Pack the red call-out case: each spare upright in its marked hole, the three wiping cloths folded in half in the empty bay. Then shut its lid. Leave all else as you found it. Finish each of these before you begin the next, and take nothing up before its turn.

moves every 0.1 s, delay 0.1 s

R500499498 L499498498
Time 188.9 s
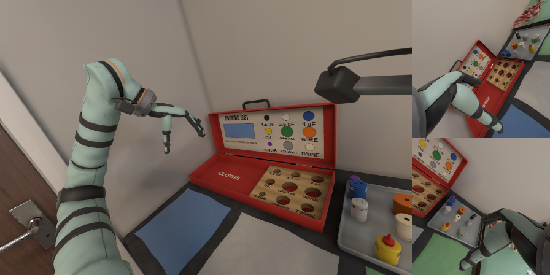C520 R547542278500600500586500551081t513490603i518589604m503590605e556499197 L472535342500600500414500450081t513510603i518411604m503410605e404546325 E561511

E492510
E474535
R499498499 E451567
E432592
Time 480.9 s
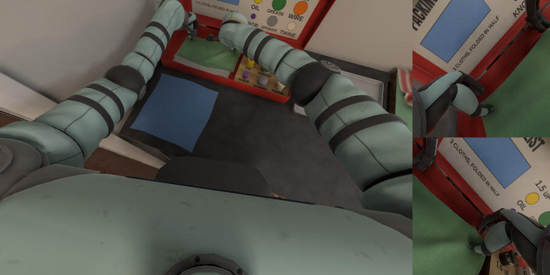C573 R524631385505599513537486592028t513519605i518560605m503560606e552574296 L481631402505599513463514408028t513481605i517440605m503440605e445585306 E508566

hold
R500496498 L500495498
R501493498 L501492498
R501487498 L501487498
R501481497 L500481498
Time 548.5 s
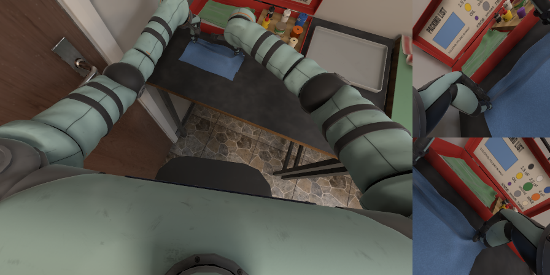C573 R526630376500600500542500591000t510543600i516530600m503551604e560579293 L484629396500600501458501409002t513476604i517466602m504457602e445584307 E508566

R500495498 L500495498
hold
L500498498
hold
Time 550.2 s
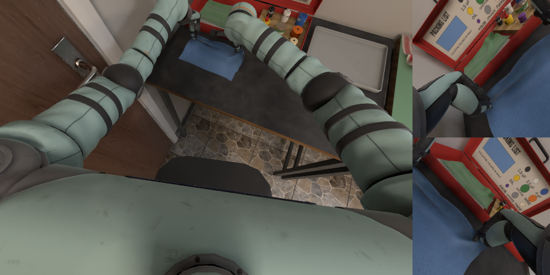C573 R526626375500600500542500591000t510543600i516530600m503551604e561578293 L484625396500600502458502409002t513476604i517466602m504457602e444584307 E508566

R499485496501500499500 L499485496
R499483495 L499484496501500500500
R499482495501500500500 L499482496501500500500
R499482496501500499500 L499482495501500500500
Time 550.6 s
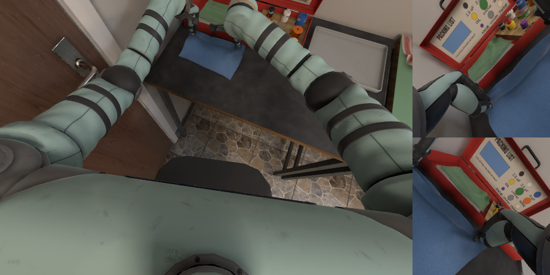C573 R525619374501600502542498591000t510543600i516530600m503551604e563578293 L484619395501600503458503409002t513476604i517466602m504458602e442585307 E508566

R499483495501500499500e502494503 L499482495501500499500
R499483495 L499482496501500499500
R499482495501500500500 L499483496
R499482495501500499500 L499483495501500500500
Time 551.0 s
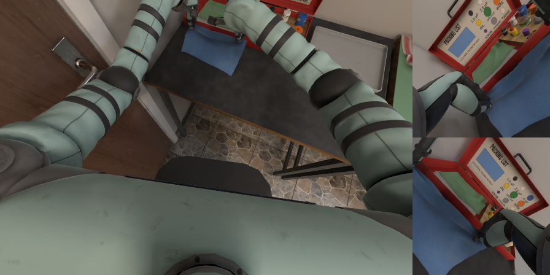C573 R525612373501600504542496591000t510543600i516530600m503551604e565576294 L483612393502600505458505409002t513476604i517466602m504458602e441586306 E508566

R499483496501500499500 L499482495
R498484496 L499483495501500499500
R498484495501500500500 L499484496
R499485496 L499486496501500500500
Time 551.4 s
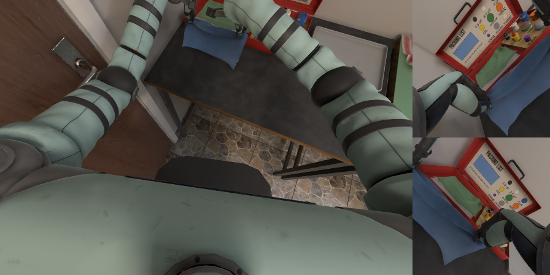C573 R524605371502600505542495591000t510543600i516530600m503551604e565575294 L483605392503600506458507409002t513476604i517466602m504458602e440586306 E508566

R500488496501500499500 L499488496501500500500
R499491497 L500491497
R499494498 L500493498
R500496498 L500496498
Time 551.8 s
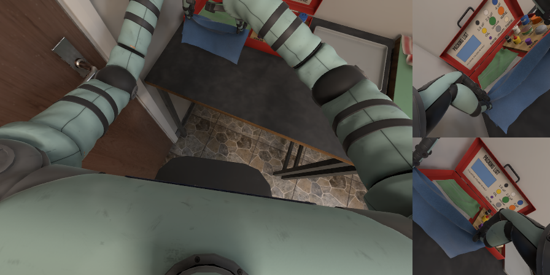C573 R523601370503600506542493591000t510544600i516530600m503551604e565575295 L482601391503600507458508409002t513476604i517466602m504458602e439585307 E508566

hold
hold
hold
hold
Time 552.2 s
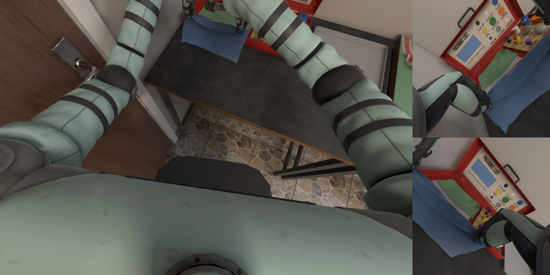C573 R523601370503600506542493591000t510544600i516530600m503551604e565575295 L482600391503600507458508409002t513476604i517466602m504458602e439585307 E508566

hold
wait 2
R499498497501500500500 L499498496501500500500
R498498494 L498498494502500499500
R497498490502500499500 L497498491502500499500
